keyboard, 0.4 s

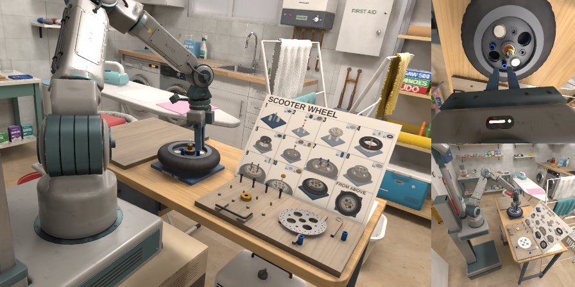R -13 380 984, 9 100 -2, 28 -1 96, 18. Base. Camera 482, 4 35 94, 99 -10 0

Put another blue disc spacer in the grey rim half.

> d65 r5 s56 j1 z4
